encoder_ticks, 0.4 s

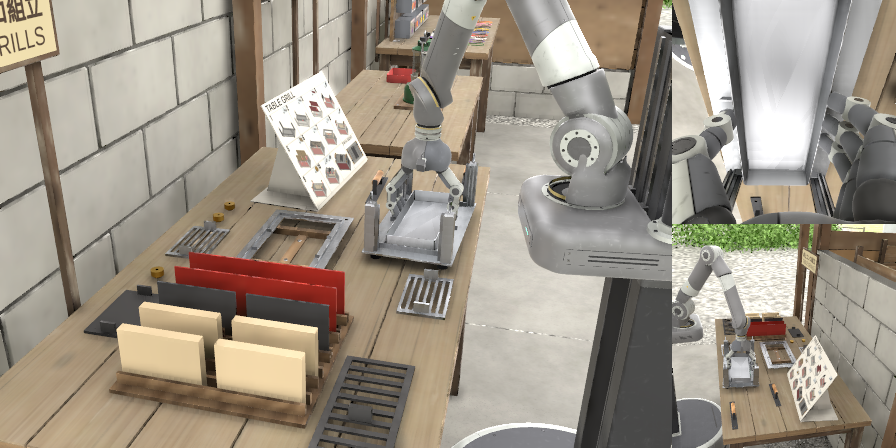R joints 29 26 -18 128 10 33 -60, 348 -296 62, 0 1 -100, 98 -19 0, 106, tips 0 -70 176, 30 59 177, 0 59 177, -30 59 178. Torso joints 751. Base. Camera 366 1271 724, 11 -90 -41, -99 -12 1
2383,2347,1838,3501,2158,2427,1367,106,0,-70,176,30,59,177,0,59,177,-30,59,178,751,0,0,2048

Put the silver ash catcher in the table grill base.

2371,2353,1832,3498,2148,2431,1381,93,0,-72,176,30,60,177,0,60,177,-30,60,178,750,0,0,2048
